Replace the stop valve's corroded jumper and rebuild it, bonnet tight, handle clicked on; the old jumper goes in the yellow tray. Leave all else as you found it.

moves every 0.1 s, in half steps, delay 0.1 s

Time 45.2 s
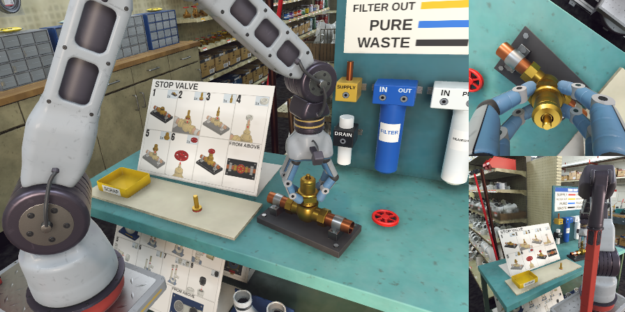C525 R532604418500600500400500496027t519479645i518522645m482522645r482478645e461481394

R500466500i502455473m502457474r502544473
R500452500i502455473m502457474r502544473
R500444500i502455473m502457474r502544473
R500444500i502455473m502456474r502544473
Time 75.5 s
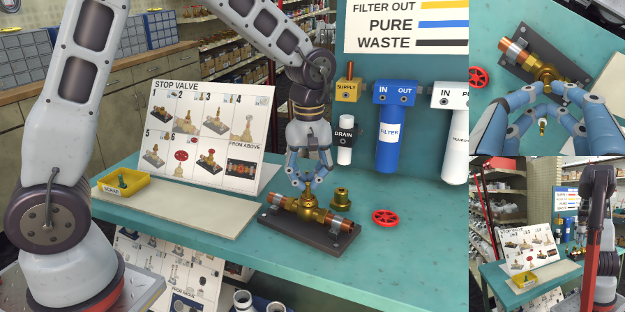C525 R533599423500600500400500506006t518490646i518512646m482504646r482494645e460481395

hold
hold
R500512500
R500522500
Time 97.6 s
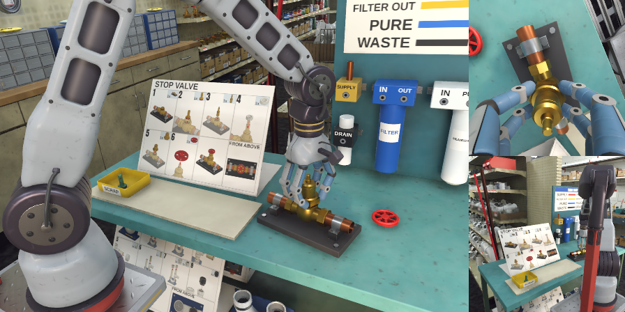C525 R532606418500600500414500449032t519477646i518524646m482524646r482477646e462482395

Rt500500499i500500499m500500499r500500499
Rt500498500i500502499m500502499r500499500
Rt500492500i500507500m500506500r500492500
Rt499489501i500509500m500509500r500489500
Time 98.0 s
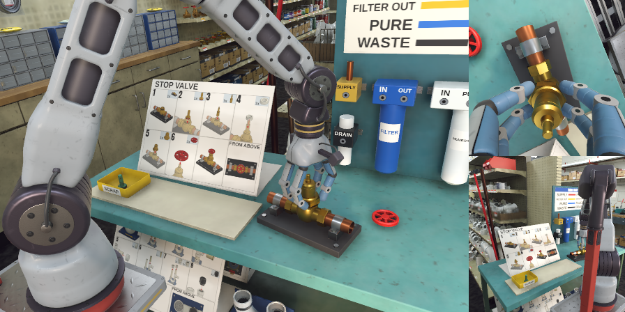C525 R532606418500600500414500449035t519475645i518526646m482525645r482476646e463482395

Rt499492501i500507501m500508501r500490500
Rt500497501m500504501r500496501
Ri500501501
R500500500500496500500
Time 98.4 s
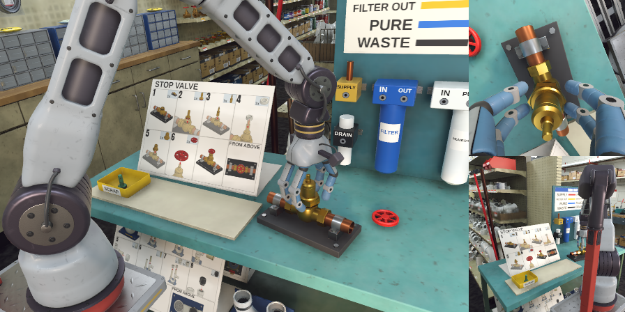C525 R532607418500600500414500449051t519467646i518534647m482533646r482466647e463482395

R500500500500476500500r500501500
R500498500500452500500
R500498500500424500500
R500500500500402500500
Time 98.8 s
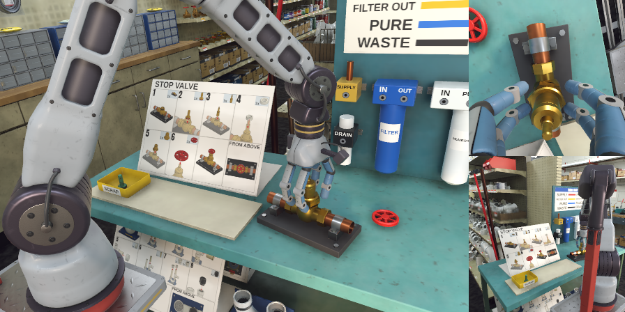C525 R532606418500600500436500423051t519467646i518533647m482533646r482467647e463482395

R500500500500390500500
R500500500500388500500
R500500500500388500500
R500500500500390500500
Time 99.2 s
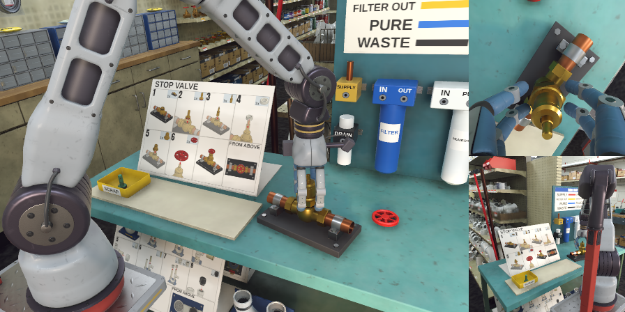C525 R532606418500600500513500401051t519467646i518533647m482533646r482467647e463482395

R500500500500390500500
R500500500500388500500
R500500500500388500500
R500498500500388500500
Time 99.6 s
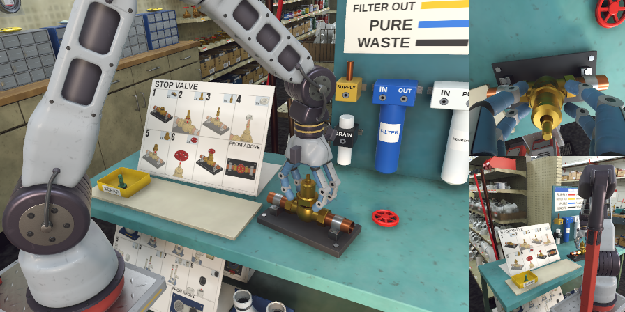C525 R532606418500600500582500443051t519467646i518533647m482533646r482467647e463482395

R500498500500390500500
R500500500500390500500
R500500500500388500500
R500500500500388500500
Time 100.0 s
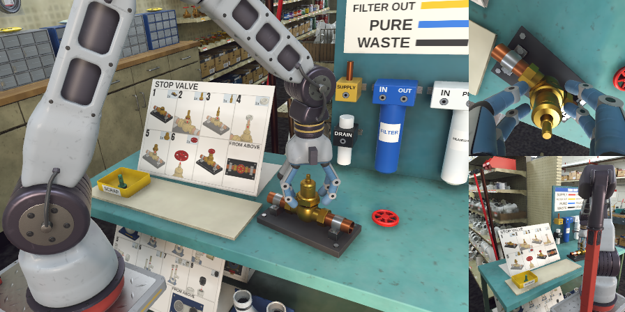C525 R532606418500600500599500511051t519467646i518533647m482533646r482467647e462482395

R500500500500390500500
R500500500500390500500
R500500500500388500500
R500500500498390499500
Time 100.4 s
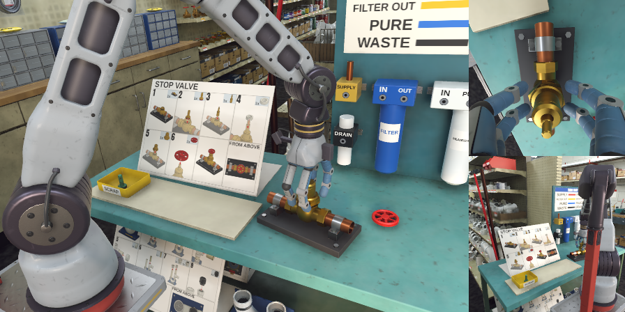C525 R532606418500600500550500587051t519467646i518533647m482533646r482467647e463482394

R500500500498408499500
R500498500500430500500
R500498500500460500500
R500500500500486500500
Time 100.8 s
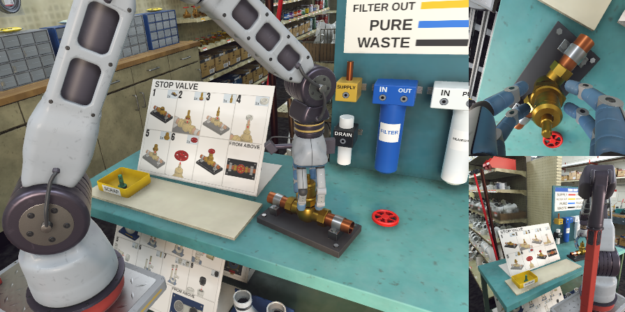C525 R532606418500600500501500600051t519467646i518533647m482533646r482467647e462482394

hold
hold
Rt500502500i500498500m500498500r500502500
Rt500505500i500494500m500495500r500505500
Rt500508500i500491500m500492500r500509500
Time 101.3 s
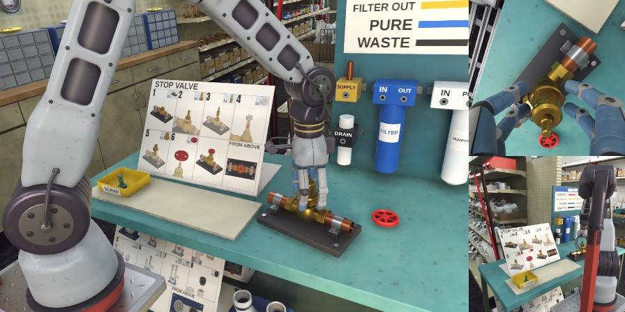C525 R532606418500600500499500600049t519468646i518533647m482532647r482467647e462482394

Rt500510500i500489500m500489500r500511500
Rt500503499i500495499m500495499r500505499
Rt500515495i500478492m500479493r500521492
Rt500527488i500462480m500463481r500537481
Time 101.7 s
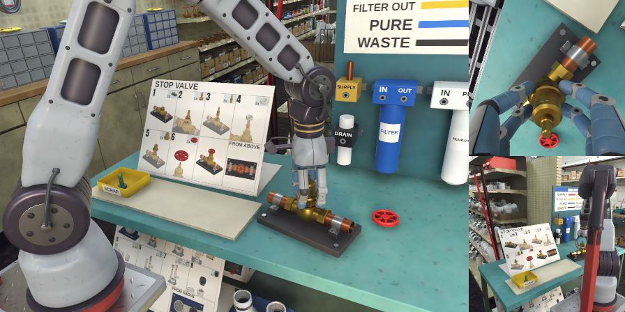C525 R532606418500600500499500600033t519475646i518525647m482524646r482476647e462482394

Rt500535482i500452470m500453471r500547471
R500498500500504500500
R500498500500528500500t499532483m500455472
R500498500500554500500
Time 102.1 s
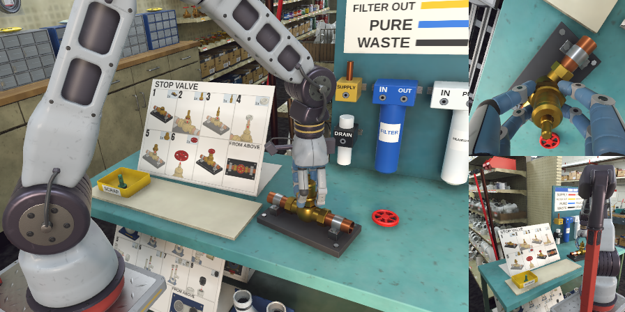C525 R532606418500600500502500600027t520479645i518522645m482522645r482479645e463482395

R500498500500582500500
R500498500500600500500
R500498500500608500500
R500498500500610500500
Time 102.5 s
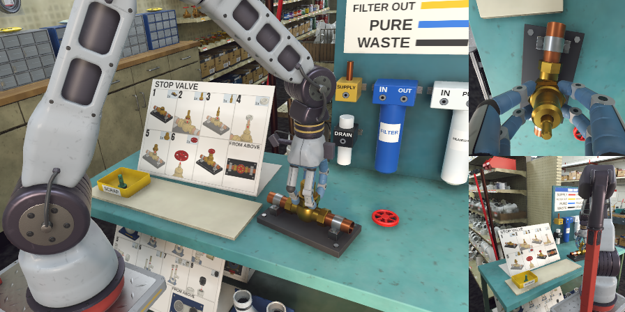C525 R532606418500600500569500572027t520479645i518522645m482522645r482479645e463482395

R500498500500610500500
R500498500500610500500
R500498500500612500500
R500498500500612500500
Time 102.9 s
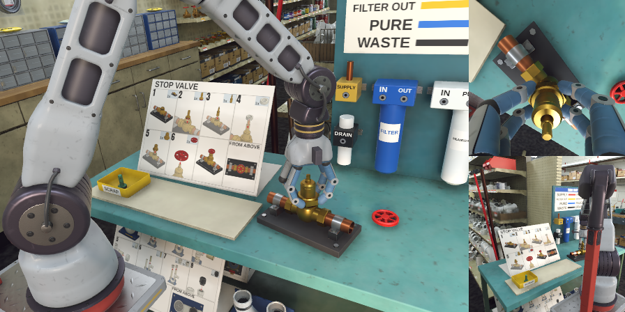C525 R532606418500600499600500498027t520479645i518522645m482522645r482479645e463482395

R500498500500610500500
R500498500501610498500
R500498500501610498500
R502498501502610501500
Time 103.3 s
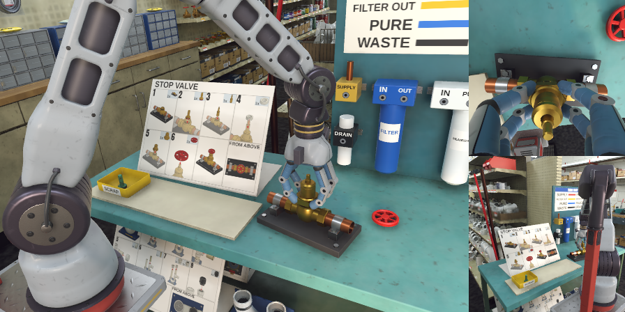C525 R532606418500600500574500433027t520479645i518522645m482522645r482479645e463482395

R503498499502610501500
R501498498500610500500
R500498500500610500500
R500498500500612500500
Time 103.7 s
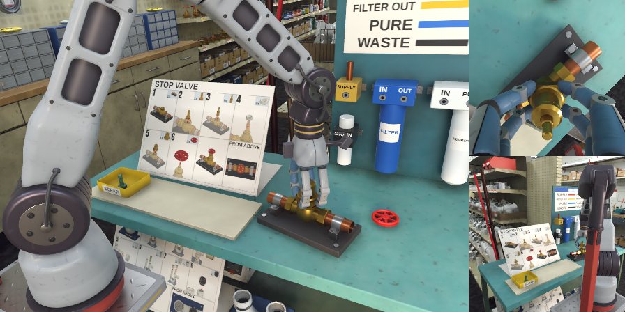C525 R532606418500600500491500400027t520479645i518522645m482522645r482479645e463482395

R501498498500612500500
R501498498500608500500
R501498498500592500500
R501498498500570500500
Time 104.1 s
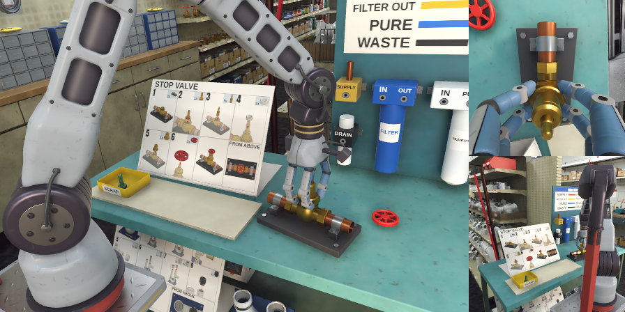C525 R532607418500600500424500435027t520479645i518522645m482522645r482479645e463482395

R501498498500540500500
hold
hold
hold
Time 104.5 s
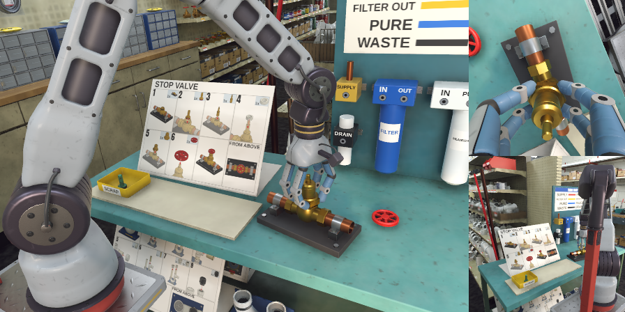C525 R532607418500600500414500449028t519479645i518522646m482522645r482478645e463482395

Rt499517493i500474489m500475489r500525489
Rt500499500i500499500m500499500r500501500
Ri500500501m500500501r500500501
Ri500501500m500501500r500499500
Rt500500499
Ri500500499m500500499r500500499
Rt500496500i500504500m500504500r500496500
Rt499491501i500509500m500508500r500491500
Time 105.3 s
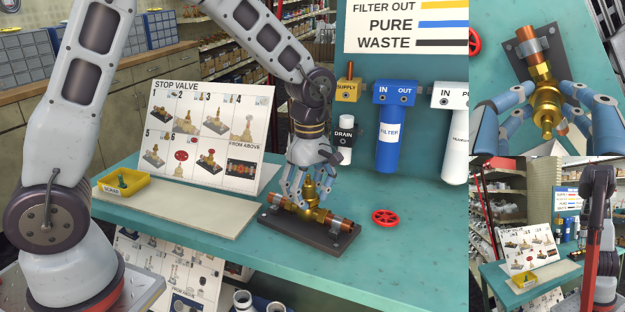C525 R532606418500600500414500449033t520476645i518525646m482525646r482475646e463482395

Rt499490501m500510500r500490500
Rt499494501m500506500r500494500
Ri500502501m500502501r500498501
hold
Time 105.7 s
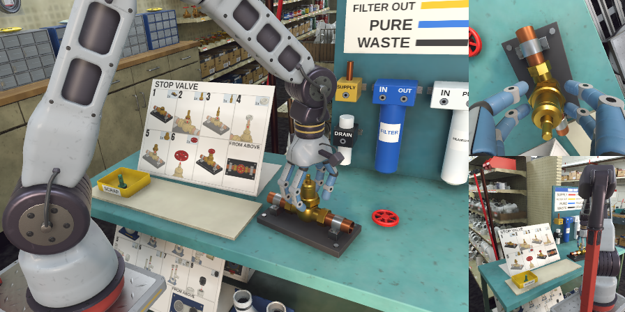C525 R532606418500600500414500449051t519467646i518533646m482533646r482466646e463482395

R499500502500488500500
R499500502500466500500
R500500500500438500500
R500500500500410500500
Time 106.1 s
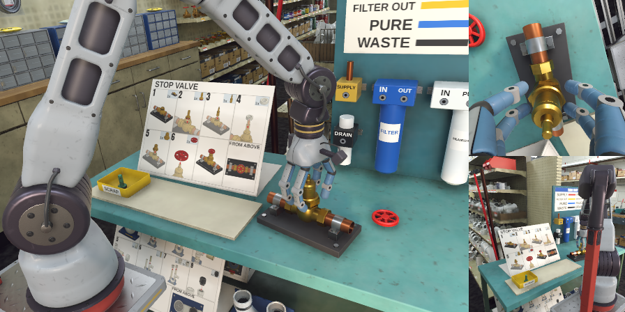C525 R532606418500600500429500429051t518467646i518533647m482533647r482467647e463482395

R500500500500394500500
R500500500500390500500
R500500500500388500500
R500500500500388500500
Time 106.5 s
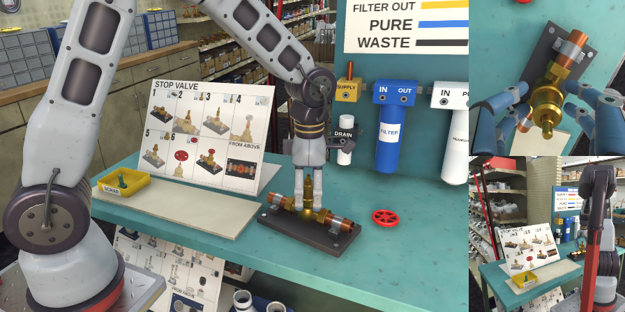C525 R532606418500600500502500400051t518467646i518533647m482533647r482467647e463482395

R500500500500388500500
R500500500500390500500
R500500500500390500500
R500498500500388500500
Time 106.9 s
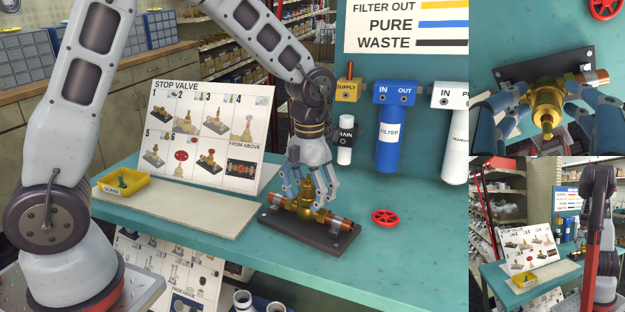C525 R532606418500600500575500434051t518467646i518533647m482533647r482467647e463482395

R500498500500388500500
R500500500500388500500
R500502500500390500500
R501500498500390500500
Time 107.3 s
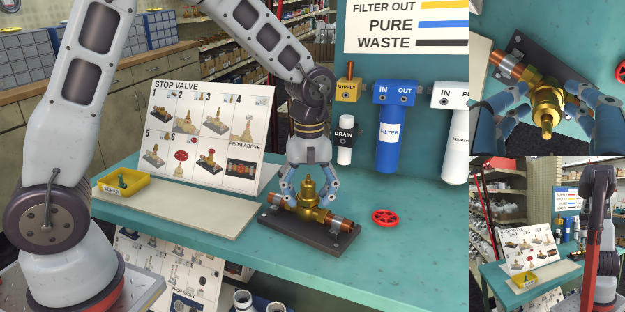C525 R532606418500600500600500501051t518467646i518533647m482533647r482467647e463482395

R501500498500388500500
R500500500500388500500
R499500502500388500500
R500500500500390500500
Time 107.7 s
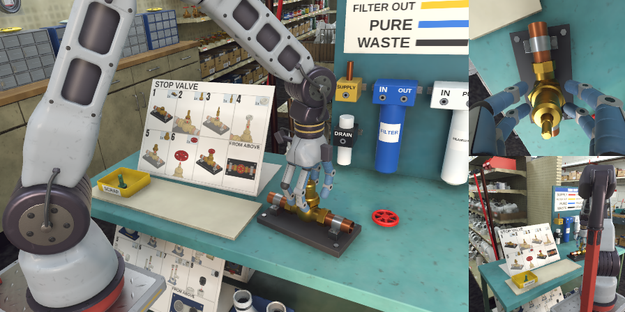C525 R532606418500600500559500581051t518467646i518533647m482533647r482467647e463482395

R500500500500400500500
R500500500500416500500
R500500500500444500500
R500500500500476500500
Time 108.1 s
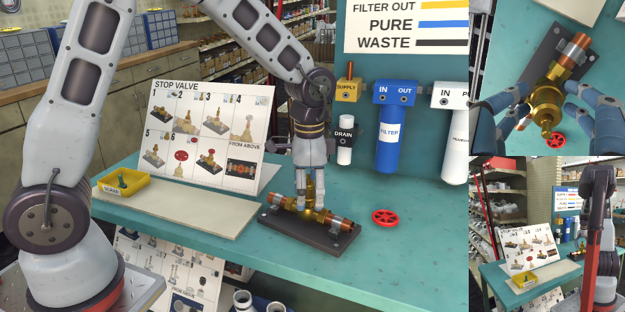C525 R532606418500600500505500600051t518467646i518533647m482533647r482467647e463482395

R500500500500494500500
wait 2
Rt500503501i500496500m500496500r500504500
Rt500506501i500492500m500493500r500507500
Rt500509500i500489500m500490500r500510500
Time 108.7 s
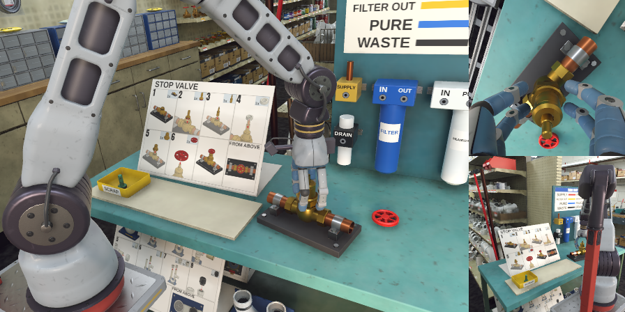C525 R532606418500600500499500600050t518467646i518533647m482532647r482467647e463482395

Rt500511500i500489500m500489500r500511500
Rt500506500i500494500m500495500r500506500
Rt500501499i500498499m500498499r500501499
Rt500514494i500478491m500479492r500520492
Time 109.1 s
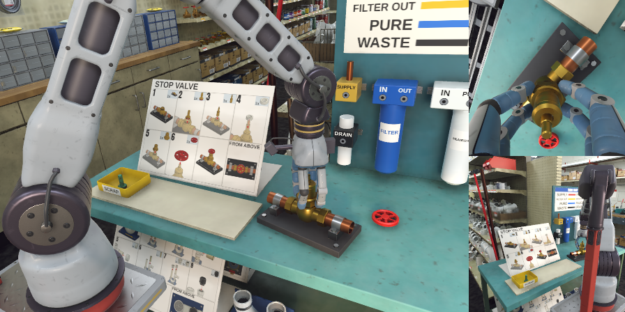C525 R532606418500600500499500600033t518476647i518524648m482524647r482476647e463482395

Rt500527488i500461480m500462481r500537481
Rt500536481i500450468m500451469r500548470
hold
R500498500500514500500
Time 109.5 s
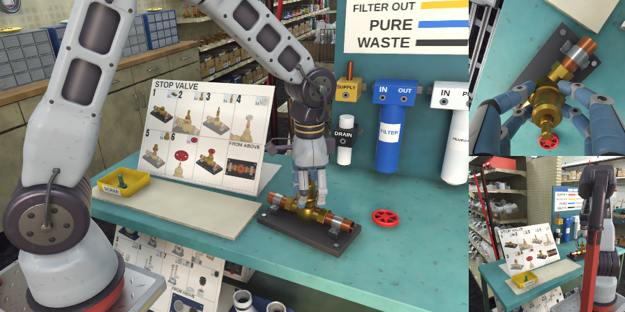C525 R532606418500600500499500600028t519479646i518522646m482522646r482478646e463482395

R500498500500540500500
R500498500500570500500
R500498500500594500500
R500498500500606500500
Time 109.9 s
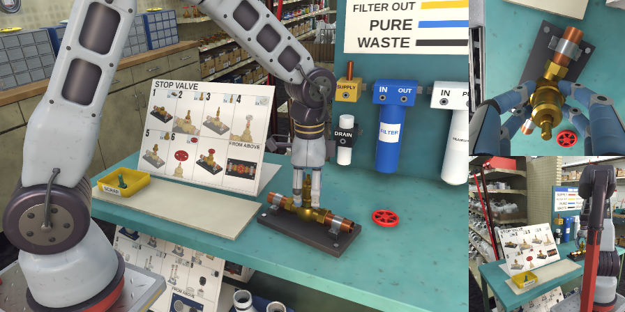C525 R532606418500600500536500593027t519479646i518522646m482521646r482479646e463482395

R500498500500610500500
R500498500500610500500
R500498500500610500500
R500498500500610500500
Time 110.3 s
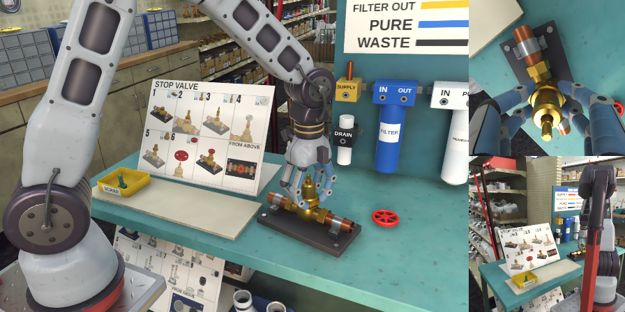C525 R532607418500600500596500529027t519479646i518522646m482521646r482478646e463482395

R500498500502610501500
R500498500502610501500
R500498500500610500500
R500498500500610500500
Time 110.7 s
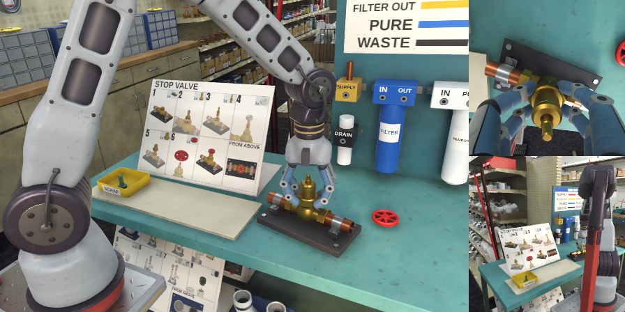C525 R532607418500600500586500450027t519479646i518522646m482521646r482478646e463482395

R500498500500612500500
R500498500500612500500
R500498500500610500500
R500498500502610501500
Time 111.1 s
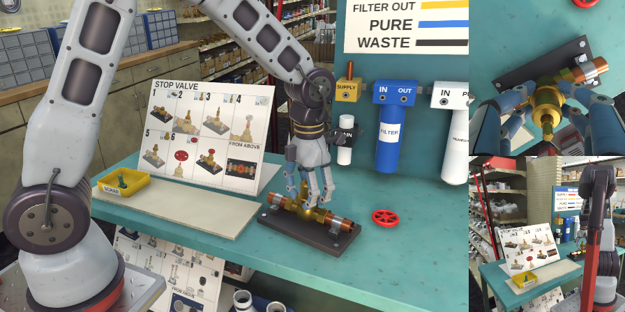C525 R532607418500600500531500405027t519479646i518522646m482521646r482478646e463482395

R501498498502610501500
R501498498500610500500
R500498500500610500500
R500498500500600500500
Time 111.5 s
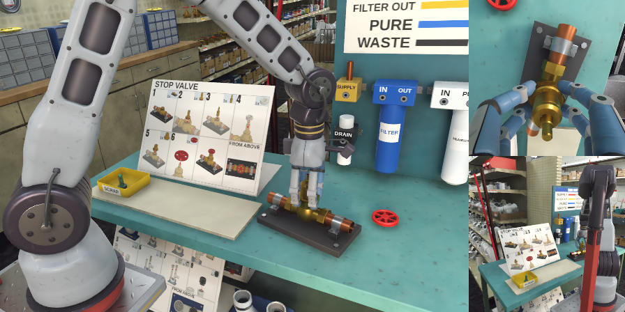C525 R532607418500600500444500417027t520479646i518522646m482521646r482478646e463482395

R501498498500584500500
R501498498500556500500
R501498498500526500500
hold
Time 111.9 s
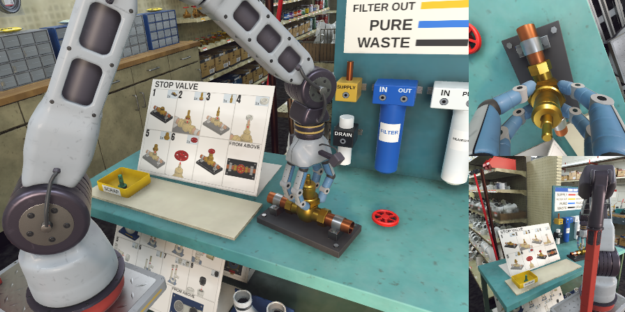C525 R532607418500600500414500449027t519479646i518522646m482521646r482478646e463482395

hold
Rt499526488i501461480m501462480r501538481
Rt500509497i500485496m500486496r500514496
Rt500499500i500500501m500500501r500500501
Ri500501500m500501500r500499500
hold
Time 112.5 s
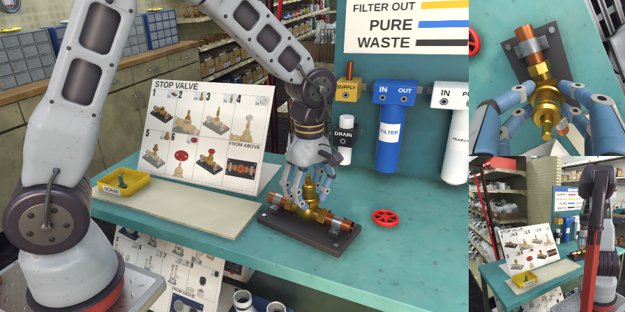C525 R532606418500600500414500450032t520476646i518524647m482524647r482476647e463482395

Rt500500499i500500499m500500499r500500499
Rt500498499i500502499m500502499r500499499
Rt500493500i500507500m500507500r500494500
Rt499490501i500510500m500510500r500490500
Rt499493501i500507500
Rm500504500r500495500
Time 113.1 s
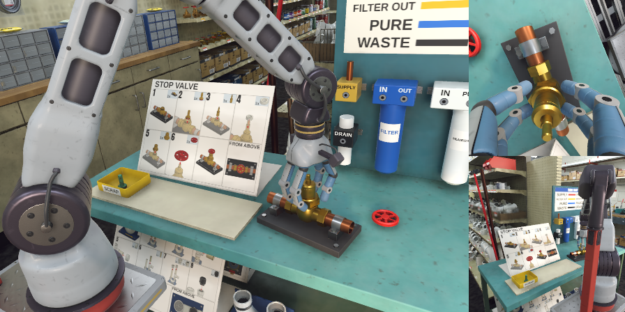C525 R532606418500600500414500449047t519469646i518531647m482531646r482469646e463482395

Rr500499500
R499500502500496500500
R499500502500476500500
R500500500500452500500
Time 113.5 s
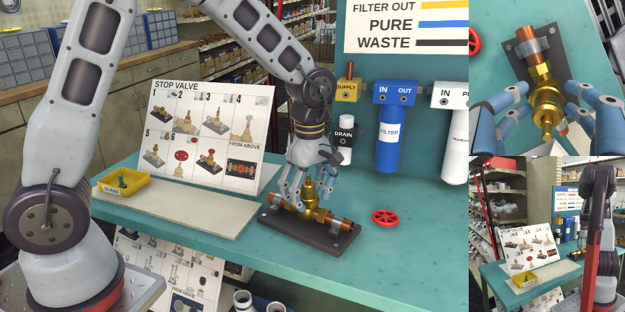C525 R532606418500600500414500448050t519467646i518533646m482533646r482466646e463482395

R501500498500426500500
R500500500500404500500
R500500500500394500500
R500500500501394498500
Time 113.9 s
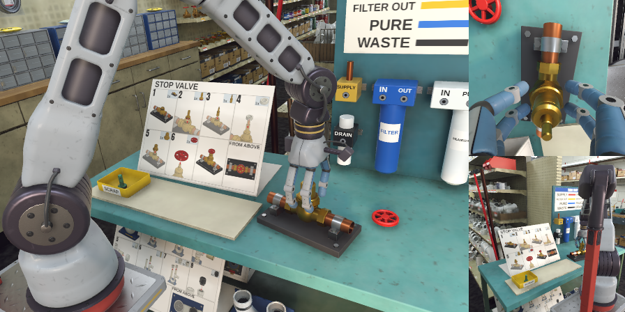C525 R532606418500600500461500408050t519467646i518533646m482533646r482466646e463482395

R500500500501394498500
R500500500500394500500
R500500500500392500500
R500500500500392500500
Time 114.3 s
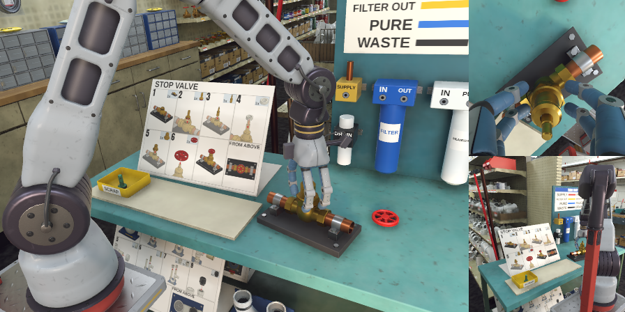C525 R532607418500600500538500407050t519467646i518533646m482533646r482466646e463482395

R500500500500394500500
R500500500500394500500
R500500500500394500500
R500500500498394499500
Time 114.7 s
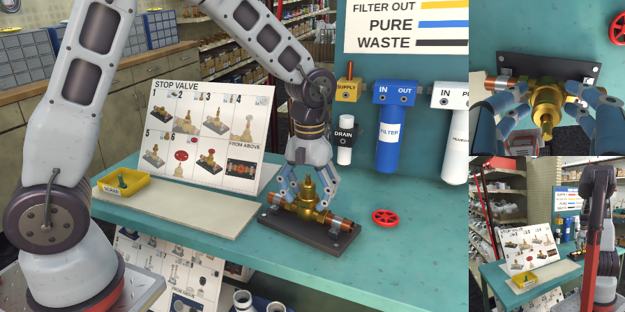C525 R532606418500600500593500462050t519467646i518533646m482533646r482466646e463482395

R500500500500392500500
R500500500500392500500
R500500500500394500500
R500500500500394500500
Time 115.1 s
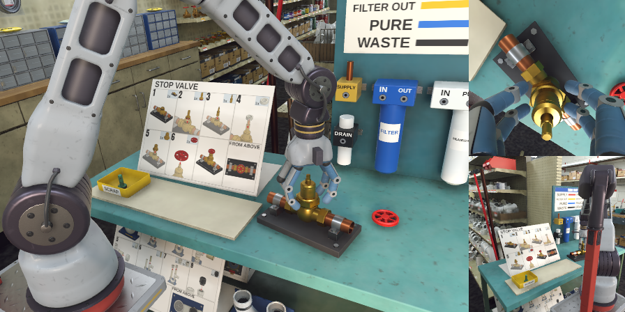C525 R532607418500600500592500540050t519467646i518533646m482533646r482466646e463482395

R500500500500394500500
R500500500500392500500
R500500500500392500500
R500500500500394500500
